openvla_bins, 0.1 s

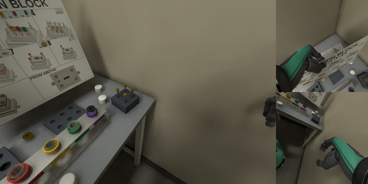R 320 76 249, -4 77 64, -63 -52 58, 38, tips 15 20 124, 23 73 125, 7 74 125, -10 40 66, -22 39 60. L -391 -204 293, 43 66 62, 72 17 -67, 0, tips 16 -36 124, 21 -48 125, 5 -48 123, -12 -47 122, -28 -49 109. Base. Head -10 27. Camera 394, 4 -77 -64

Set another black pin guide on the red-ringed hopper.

128 128 128 128 128 128 102 128 128 128 128 128 128 128 128 128 128 128 128 128 128 128 121 134 138 127 126 127 0 128 128 128 128 128 128 128 128 128 128 128 128 128 128 128 128 128 128 128 128
